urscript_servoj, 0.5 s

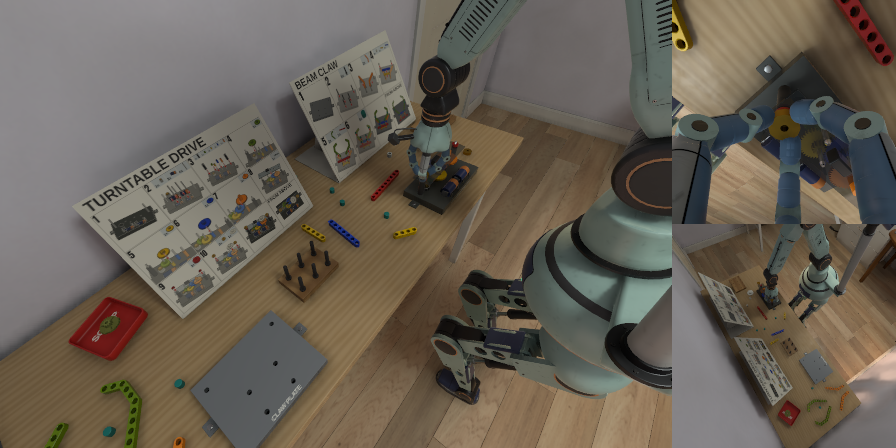R joints 5 15 129 3 26 66, 339 -33 815, 0 0 -100, 28 -96 0, 19, tips 0 -17 145, 17 4 145, -11 13 145. Torso joints 193. Base. Camera 108 572 1355, 44 -48 -76, -79 -62 -6
servoj([0.0925, 0.2539, 2.2507, 0.0469, 0.4556, 1.1581])
rq_move(221)
set_thumb([0.000, -0.017, 0.145])
set_index([0.017, 0.004, 0.145])
set_middle([-0.011, 0.013, 0.145])
set_torso([0.193])
set_base([0.000, 0.000, 0.0000])

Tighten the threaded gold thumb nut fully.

servoj([0.0872, 0.2485, 2.2543, 0.0295, 0.4532, 1.8315])
rq_move(249)
set_thumb([0.000, 0.003, 0.133])
set_index([-0.012, -0.003, 0.128])
set_middle([0.005, -0.013, 0.129])
